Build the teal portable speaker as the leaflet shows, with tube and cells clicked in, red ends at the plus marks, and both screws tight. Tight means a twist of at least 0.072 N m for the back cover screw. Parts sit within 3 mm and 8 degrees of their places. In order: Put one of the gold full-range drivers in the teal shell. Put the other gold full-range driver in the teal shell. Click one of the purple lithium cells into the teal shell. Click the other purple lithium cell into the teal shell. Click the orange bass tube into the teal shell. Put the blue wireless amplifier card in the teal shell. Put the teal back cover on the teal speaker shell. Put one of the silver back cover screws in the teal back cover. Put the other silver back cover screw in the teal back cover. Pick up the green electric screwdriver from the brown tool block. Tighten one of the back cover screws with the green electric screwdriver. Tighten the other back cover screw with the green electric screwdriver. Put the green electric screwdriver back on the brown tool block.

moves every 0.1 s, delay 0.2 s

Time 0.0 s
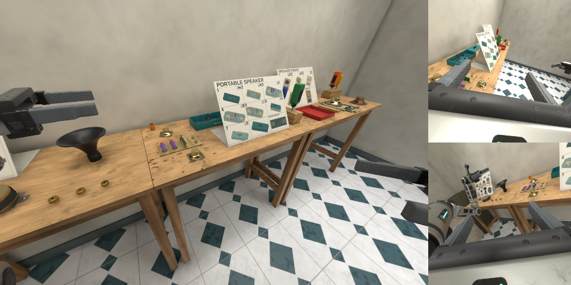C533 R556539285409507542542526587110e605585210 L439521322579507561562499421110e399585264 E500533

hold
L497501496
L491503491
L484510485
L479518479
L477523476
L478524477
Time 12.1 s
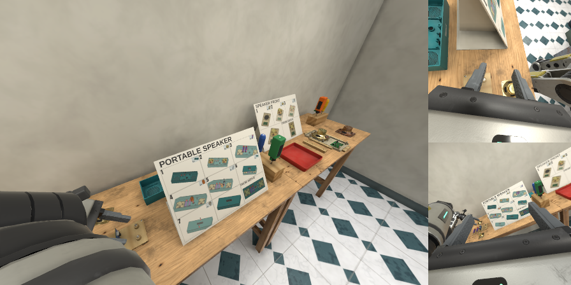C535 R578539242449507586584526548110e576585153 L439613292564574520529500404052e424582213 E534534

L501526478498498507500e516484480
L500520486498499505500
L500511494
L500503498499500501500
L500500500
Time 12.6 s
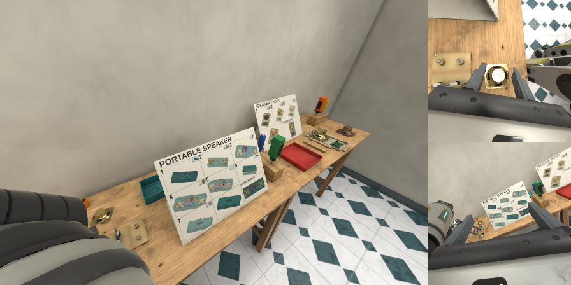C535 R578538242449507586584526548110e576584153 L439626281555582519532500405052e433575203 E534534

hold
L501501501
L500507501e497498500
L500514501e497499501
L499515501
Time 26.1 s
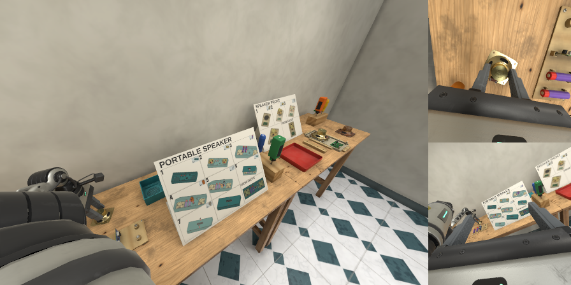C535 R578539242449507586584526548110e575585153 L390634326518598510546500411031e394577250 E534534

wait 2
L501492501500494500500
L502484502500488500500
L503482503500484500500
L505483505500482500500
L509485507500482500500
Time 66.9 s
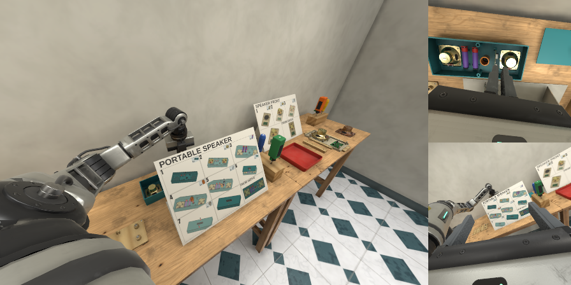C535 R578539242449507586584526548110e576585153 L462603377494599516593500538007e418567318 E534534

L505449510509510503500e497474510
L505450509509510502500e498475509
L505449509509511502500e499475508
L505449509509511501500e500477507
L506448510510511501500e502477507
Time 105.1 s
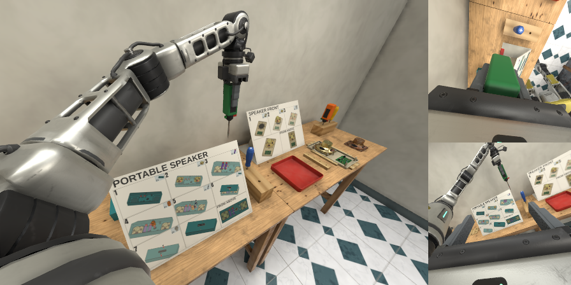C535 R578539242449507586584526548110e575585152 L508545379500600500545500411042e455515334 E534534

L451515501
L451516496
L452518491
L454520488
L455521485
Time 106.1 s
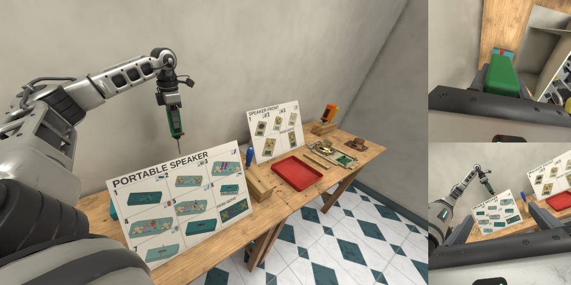C535 R578539242449507586584526548110e575585152 L456566372500600501544501410042e407530319 E534534

L456521482
L457521483
L460521485
L464521486
L474519489
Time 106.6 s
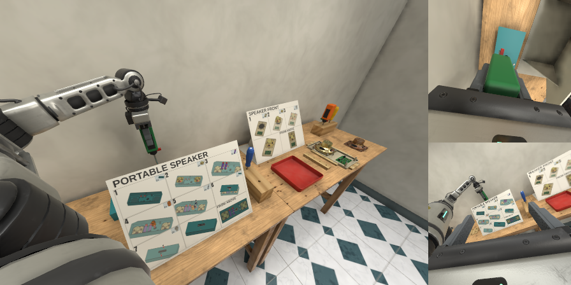C535 R578539242449507586584526548110e575585153 L432579363501600501544500410042e391534302 E534534

L485515494
L494508497
hold
L500499500
hold
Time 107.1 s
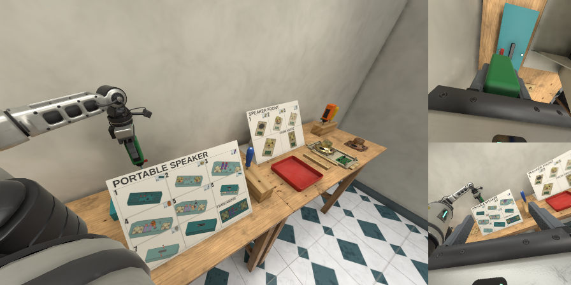C535 R578539242449507586584526548110e575585152 L422587359501600501543500410042e387535295 E534534

hold
L500500500
L500502500
L500502500
hold
L500499500
hold
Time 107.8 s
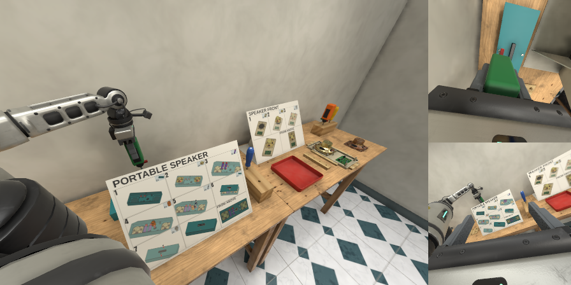C535 R578539242449507586584526548110e575585153 L422588359501600501544500410042e388535295 E534534

hold
L500502500
L500504500
L500506500
L500507500
L500507500
L500508500
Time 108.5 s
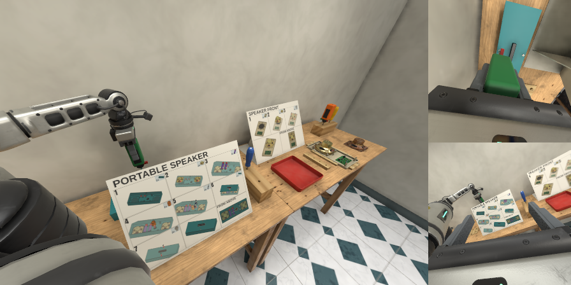C535 R578539242449507586584526548110e575585153 L422590360500600500544500410042e388535296 E534534

hold
L500508501
hold
hold
L500508500
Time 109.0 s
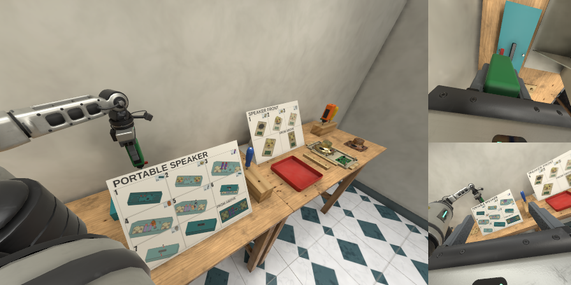C535 R578539242449507586584526548110e575585153 L422590360500600500544500410042e388535296 E534534

hold
hold
L500508501
hold
L500508500
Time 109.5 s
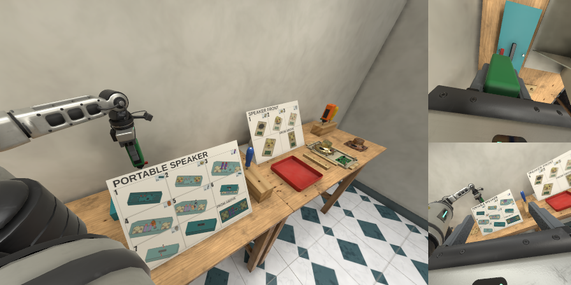C535 R578539242449507586584526548110e575585153 L422590360500600501544500410042e388535296 E534534

hold
L500508501
hold
L500508500
L500508500
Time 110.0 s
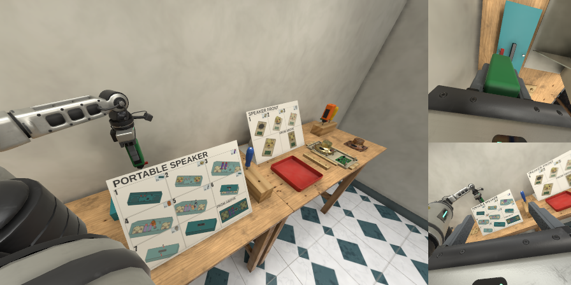C535 R578539242449507586584526548110e575585153 L422590360500600500544500410042e388535296 E534534

hold
L500508501
hold
L500508500
hold
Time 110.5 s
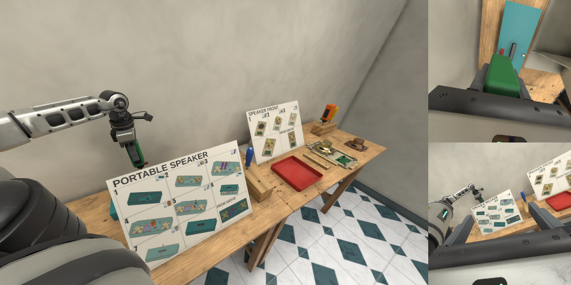C535 R578539242449507586584526548110e575585153 L422590360500600500544500410042e388535296 E534534

L500508501
L500508501
hold
hold
hold
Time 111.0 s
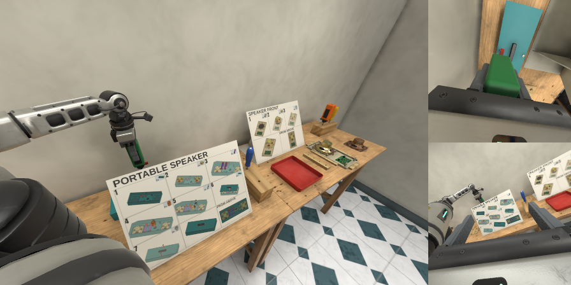C535 R578539242449507586584526548110e575585153 L422591360500600500545500411042e388535296 E534534

hold
hold
L501507500500498499500
L501504500500494499500
L501497499500495499500
L503489494500499499500
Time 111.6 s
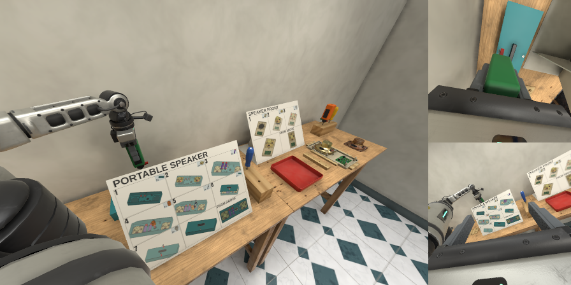C535 R578539242449507586584526548110e575585153 L422590359500600500550500413042e388535296 E534534

L511485481500502499500
L517488468500504500500
L519494464500504500500
L518498466499504500500e495502485
L514502474499503500500e496504489
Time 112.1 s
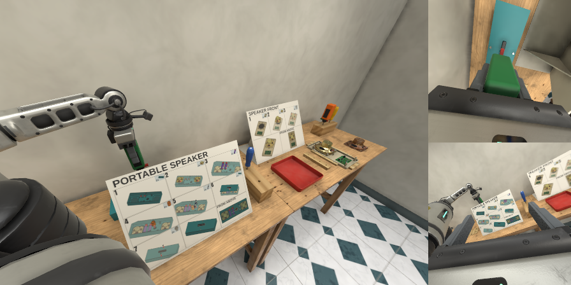C535 R578539242449507586584526548110e575585153 L428586348501600501546501411042e385534289 E534534

L509506484500502500500
L504505492
L501501497
hold
hold
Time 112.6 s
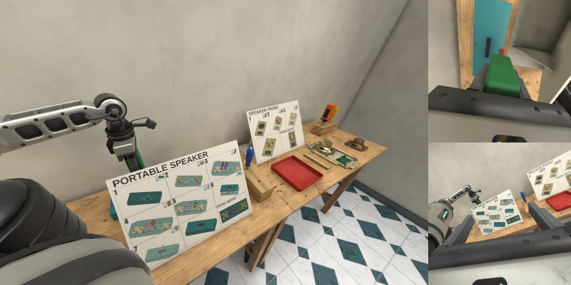C535 R578539242449507586584526548110e576585153 L433588339501600501543500410042e384535286 E534534

hold
L501502500
L501504501
L500504501
L500503500
L500504500
L501504500
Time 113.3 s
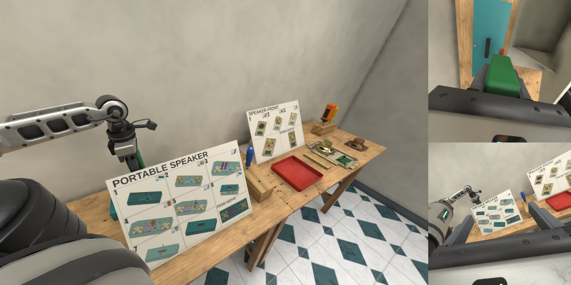C535 R578539242449507586584526548110e575585153 L433589340500600500543500410042e384535287 E534534

L501505501
L501506501
hold
L500506500
hold
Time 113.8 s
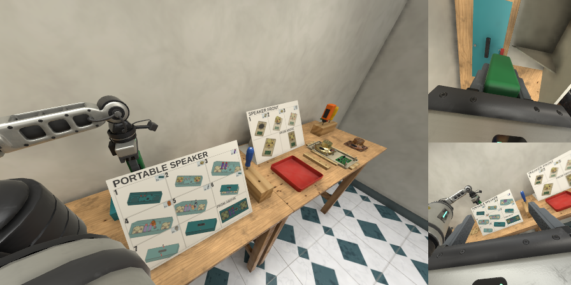C535 R578539242449507586584526548110e575585153 L433589340499600500543500410042e384535287 E534534

L500507501
hold
hold
hold
hold
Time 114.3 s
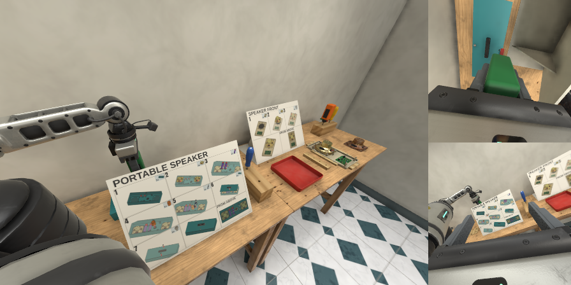C535 R578539242449507586584526548110e575585153 L433589340500600500543500410042e384535287 E534534

hold
hold
hold
L500506500
L500507500
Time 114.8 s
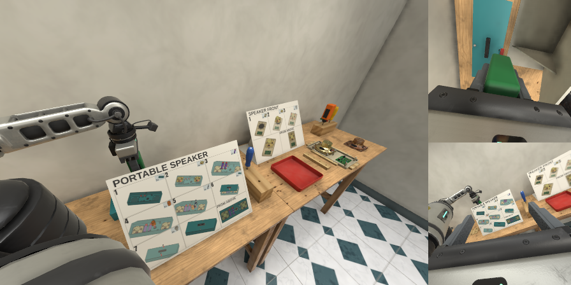C535 R578539242449507586584526548110e575585153 L433590340500600500543500410042e384535287 E534534

hold
hold
hold
hold
hold
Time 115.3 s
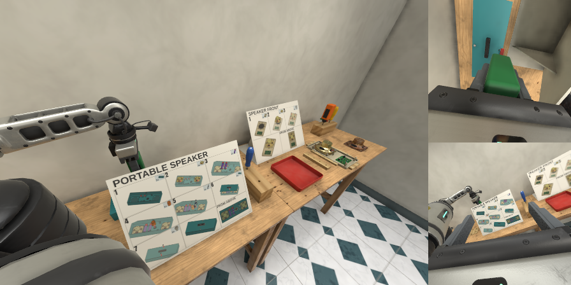C535 R578539242449507586584526548110e575585153 L433590340500600500543500410042e384535287 E534534

L500507501
hold
hold
hold
hold
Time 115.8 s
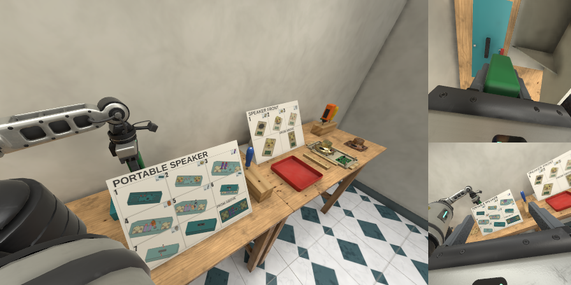C535 R578539242449507586584526548110e575585153 L433590340500600500543500410042e384535287 E534534

hold
hold
hold
L500506500500501499500
hold
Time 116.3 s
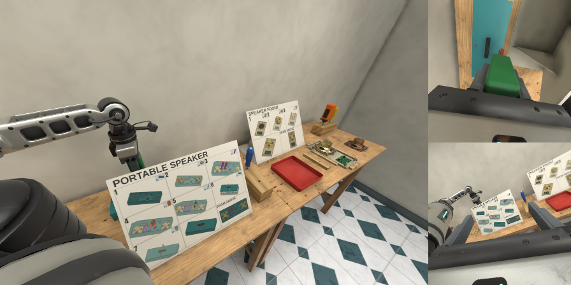C535 R578539242449507586584526548110e575585153 L433590340500600500544500410042e384535287 E534534

hold
L501507501
hold
hold
L500506500500498499500
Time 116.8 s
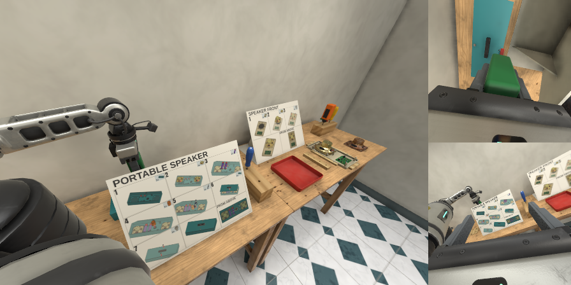C535 R578539242449507586584526548110e575585153 L433590340500600500545500411042e384535287 E534534

L500503501500494499500
L502494502500495499500
L505484505
L516475513
L526473522
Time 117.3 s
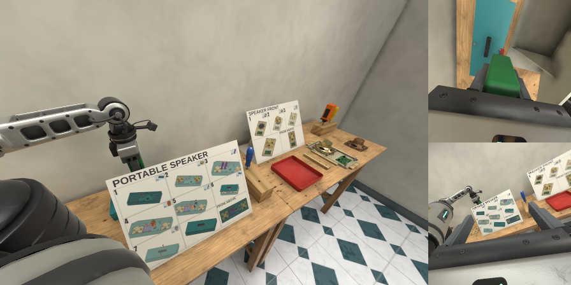C535 R578539242449507586584526548110e576584152 L433589340500600500550500414042e384534288 E534534

L533474529
L535475532
L535476531
L535476531
L535476532501501500500
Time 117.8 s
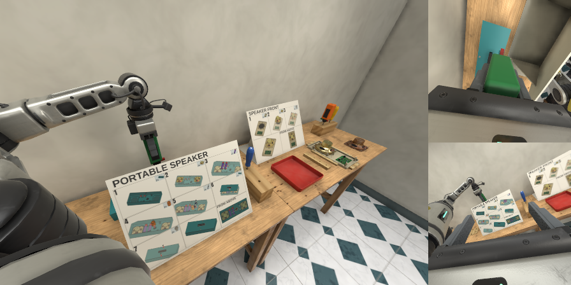C535 R578539242449507586584526548110e575585152 L449575354500600499550499414042e397533310 E534534

L536475532e538489532
L535476531
L535476531
L536476530501501500500
L538476528
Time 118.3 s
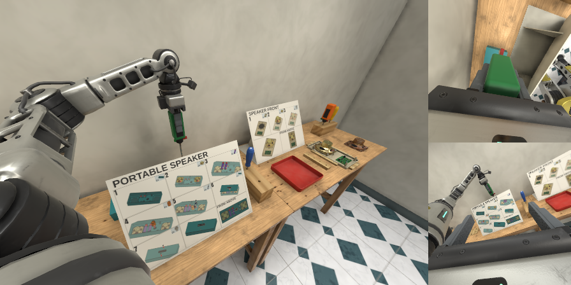C535 R578539242449507586584526548110e575585153 L468562371500600500550499413042e419528327 E534534

L540477524
L543478520
L546480513501501500500
L549482504
L550485495
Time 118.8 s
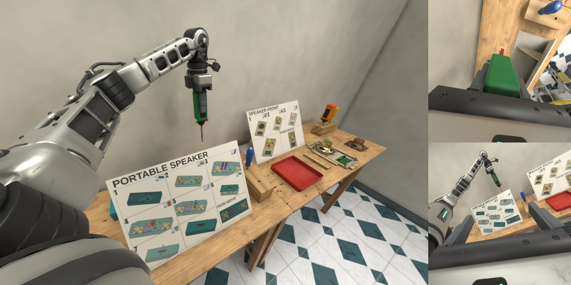C535 R578539242449507586584526548110e575585152 L491550384500600500549499413042e448519335 E534534

L549489488
L547493480
L545495474500501500500
L543499470
L542504469e518497494
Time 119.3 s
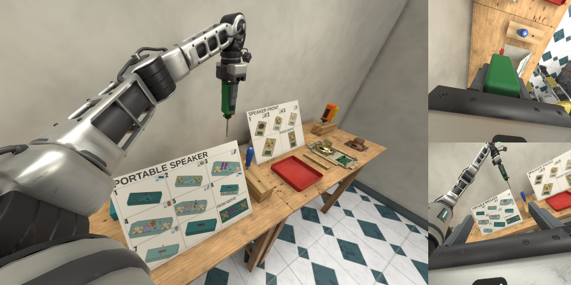C535 R578539242449507586584526548110e575585152 L520544377500600500548500412042e469515332 E534534

L540512469e514498494
L537518470
L532528474500501500500
L527536478
L520543484
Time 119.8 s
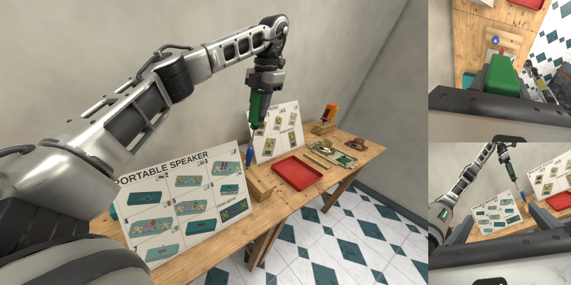C535 R578539242449507586584526548110e575585153 L539550362500600501547500412042e478517330 E534534

L514546489
L508546493499501499500
L504543497
L501534499
L500523499
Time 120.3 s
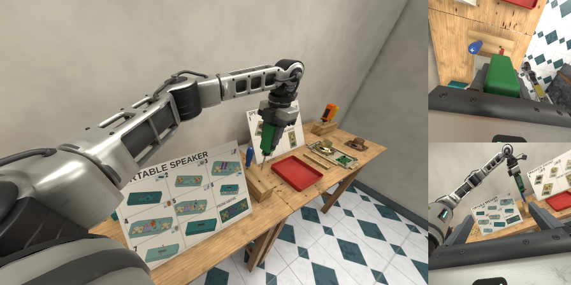C535 R578539242449507586584526548110e575585153 L548575355500600500546500411042e480529332 E534534

L499511500
L499503500
hold
hold
hold
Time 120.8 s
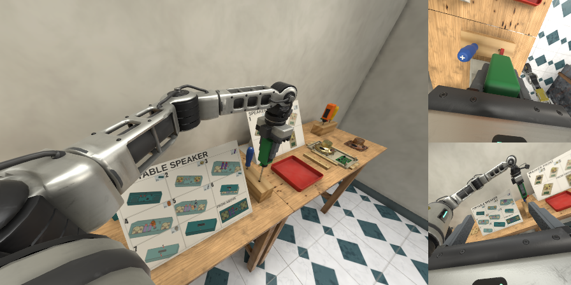C535 R578539242449507586584526548110e575585153 L548584354501600500546499411042e479532332 E534534

L500499499501500500500
L500501499
L500508500
L499517500
L500526500
L500531500
L500525500
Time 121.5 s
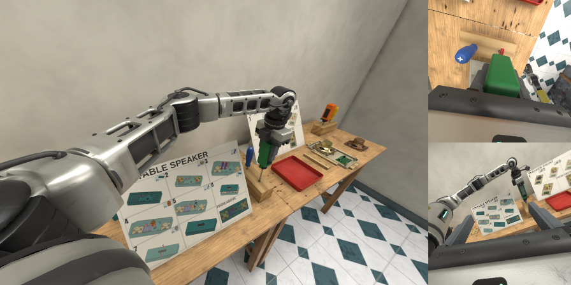C535 R578539242449507586584526548110e575585153 L548590354501600501546500411042e479536332 E534534

L500516500
L500509500
L500504500
hold
hold
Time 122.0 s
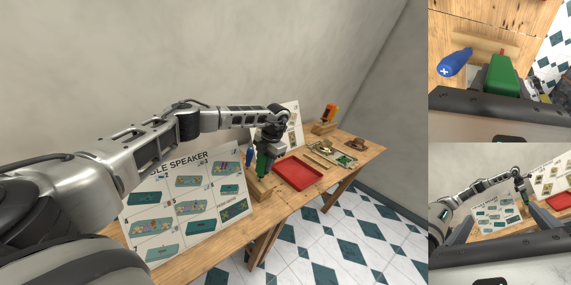C535 R578539242449507586584526548110e575585153 L548601354501600500546500411042e479540332 E534534

L500500500501500500514
hold
L500500500500500500500
hold
L500499499
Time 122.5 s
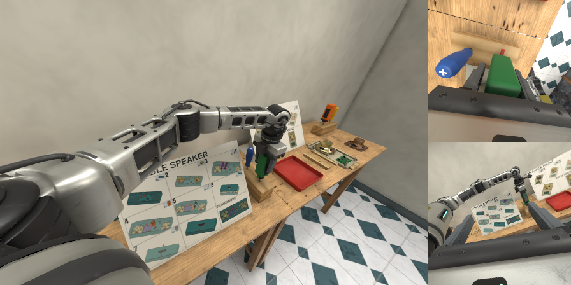C535 R578539242449507586584526548110e575585153 L548601355501600501546501411056e479540332 E534534

L500492499
L500482500
L500470500
L500462500
L502463497
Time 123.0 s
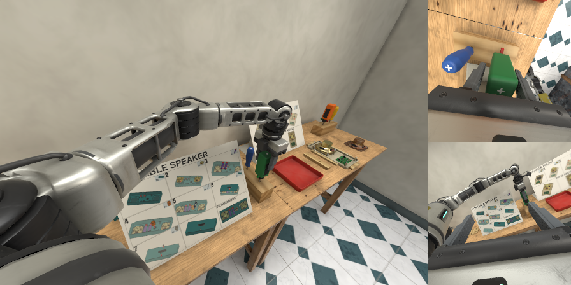C535 R578539242449507586584526548110e575585153 L548593354501600501546501411056e479536332 E534534

L504468491
L510476481
L515484472
L519491465
L519496464
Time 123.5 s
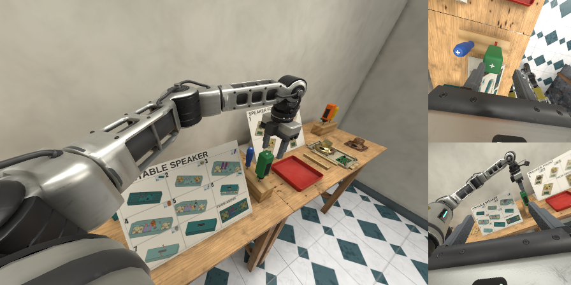C535 R578539242449507586584526548110e575585153 L552577347501600501546501411056e481529331 E534534

L512499477
L504500492
hold
hold
hold
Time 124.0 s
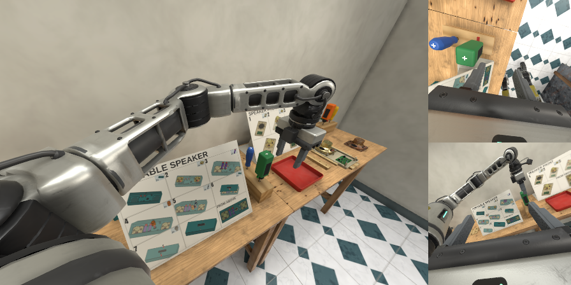C535 R578539242449507586584526548110e575585153 L557576336501600501546501411056e486528329 E534534

hold
hold
hold
hold
hold
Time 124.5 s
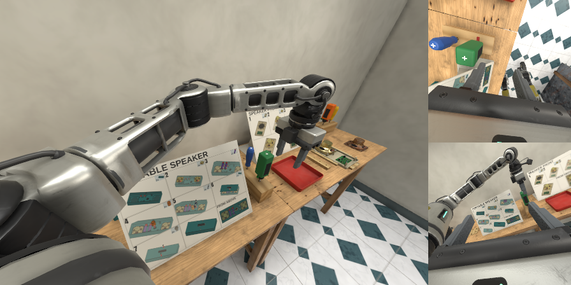C535 R578539242449507586584526548110e575585153 L557576336501600501546501411056e485528329 E534534

hold
hold
hold
hold
hold
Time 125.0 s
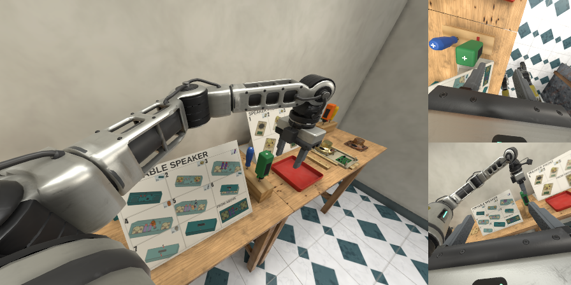C535 R578539242449507586584526548110e575585153 L557576336501600501546501411056e485528329 E534534

done
